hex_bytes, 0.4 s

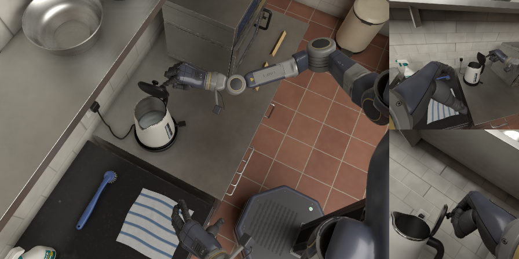R -101 1023 593, -81 58 13, -57 -82 9, 0, tips 21 44 80, 17 47 124, 6 43 74, -10 40 67, -22 39 60. L 13 921 140, 10 75 65, 92 18 -35, 96, tips 15 12 123, 21 -106 124, 4 -106 125, -13 -107 122, -28 -104 102. Camera 1331, 0 92 38, 100 0 0

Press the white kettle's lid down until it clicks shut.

AF078792585D8487C7FFF8008008008008008008008008008008008008008008007FF8057FC800800800000800800800800800800800800800800800800800800800
